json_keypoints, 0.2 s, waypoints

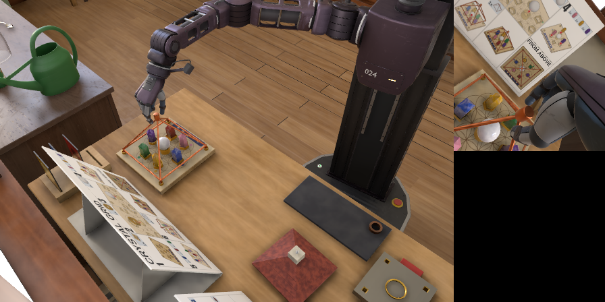R 581 -461 166, 1 0 -100, 100 1 1, 20, tips 12 17 104, 13 62 106, 6 37 60, -8 34 52, -17 32 49. Base. Camera 1073 186 881, -52 -42 -75, -59 81 -5
{"arm": {"points": [580.2, -460.7, 286.2, 561.5, -460.8, 166.0, 601.1, -460.3, 166.4], "thumb": [12.5, 16.8, 104.4], "index": [13.0, 61.6, 105.6], "middle": [5.7, 36.5, 60.0], "ring": [-8.0, 33.6, 52.3], "little": [-17.5, 32.3, 48.5]}, "base": [0.0, 0.0, 0.000]}

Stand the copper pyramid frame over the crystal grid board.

{"arm": {"points": [579.7, -460.4, 288.3, 560.8, -460.5, 168.1, 600.7, -460.0, 168.5], "thumb": [12.6, 16.6, 104.4], "index": [13.0, 61.7, 105.5], "middle": [5.7, 36.6, 62.4], "ring": [-8.0, 33.6, 53.7], "little": [-17.3, 32.7, 49.4]}}
